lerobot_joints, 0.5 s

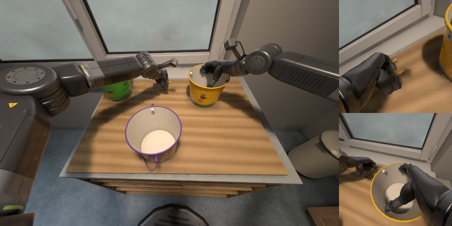R joints 112 35 -97 81 95 -37 50, 689 -58 122, -7 57 -82, 99 13 0, 96, tips 13 -13 121, 20 122 113, 5 120 115, -12 123 111, -28 116 93. L joints 112 26 -108 69 75 -44 64, 742 117 35, 2 -24 -97, -100 -8 0, 10, tips 17 -29 106, 18 -65 108, 6 -43 74, -10 -40 66, -21 -39 60. Torso joints 107. Base. Head 9 34. Camera 229 13 462, 61 12 -78, 14 -99 -4
{"right_j1.pos": 112.5, "right_j2.pos": 35.2, "right_j3.pos": -96.9, "right_j4.pos": 80.9, "right_j5.pos": 94.5, "right_j6.pos": -37.5, "right_j7.pos": 50.0, "right_grip.pos": 100, "right_thumb_x.pos": 13.2, "right_thumb_y.pos": -12.9, "right_thumb_z.pos": 120.7, "right_index_x.pos": 20.4, "right_index_y.pos": 122.3, "right_index_z.pos": 112.5, "right_middle_x.pos": 4.7, "right_middle_y.pos": 119.9, "right_middle_z.pos": 115.1, "right_ring_x.pos": -12.0, "right_ring_y.pos": 122.5, "right_ring_z.pos": 110.5, "right_little_x.pos": -27.9, "right_little_y.pos": 116.2, "right_little_z.pos": 93.1, "left_j1.pos": 112.3, "left_j2.pos": 26.2, "left_j3.pos": -107.8, "left_j4.pos": 69.3, "left_j5.pos": 74.8, "left_j6.pos": -44.4, "left_j7.pos": 63.7, "left_grip.pos": 10, "left_thumb_x.pos": 17.2, "left_thumb_y.pos": -29.3, "left_thumb_z.pos": 106.4, "left_index_x.pos": 17.8, "left_index_y.pos": -64.9, "left_index_z.pos": 107.9, "left_middle_x.pos": 5.8, "left_middle_y.pos": -43.4, "left_middle_z.pos": 73.6, "left_ring_x.pos": -9.6, "left_ring_y.pos": -40.4, "left_ring_z.pos": 65.8, "left_little_x.pos": -20.9, "left_little_y.pos": -39.2, "left_little_z.pos": 59.8, "t1.pos": 106.6, "forward.pos": 0.0, "left.pos": 0.0, "turn_left.pos": 0.0, "pan.pos": 8.5, "tilt.pos": 34.4}

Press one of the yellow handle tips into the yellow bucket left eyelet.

{"right_j1.pos": 112.2, "right_j2.pos": 35.2, "right_j3.pos": -97.0, "right_j4.pos": 80.9, "right_j5.pos": 94.3, "right_j6.pos": -37.3, "right_j7.pos": 49.9, "right_grip.pos": 100, "right_thumb_x.pos": 15.1, "right_thumb_y.pos": -30.1, "right_thumb_z.pos": 112.1, "right_index_x.pos": 20.6, "right_index_y.pos": 123.6, "right_index_z.pos": 111.8, "right_middle_x.pos": 4.5, "right_middle_y.pos": 124.3, "right_middle_z.pos": 113.4, "right_ring_x.pos": -12.7, "right_ring_y.pos": 125.4, "right_ring_z.pos": 109.0, "right_little_x.pos": -29.5, "right_little_y.pos": 121.9, "right_little_z.pos": 87.5, "left_j1.pos": 111.8, "left_j2.pos": 25.4, "left_j3.pos": -107.7, "left_j4.pos": 68.2, "left_j5.pos": 74.9, "left_j6.pos": -44.2, "left_j7.pos": 63.4, "left_grip.pos": 10, "left_thumb_x.pos": 17.2, "left_thumb_y.pos": -29.8, "left_thumb_z.pos": 106.7, "left_index_x.pos": 17.8, "left_index_y.pos": -64.7, "left_index_z.pos": 107.9, "left_middle_x.pos": 5.8, "left_middle_y.pos": -43.5, "left_middle_z.pos": 73.9, "left_ring_x.pos": -9.7, "left_ring_y.pos": -40.3, "left_ring_z.pos": 65.7, "left_little_x.pos": -20.7, "left_little_y.pos": -39.2, "left_little_z.pos": 59.9, "t1.pos": 106.1, "forward.pos": 0.1, "left.pos": -0.1, "turn_left.pos": 0.0, "pan.pos": 8.5, "tilt.pos": 34.4}
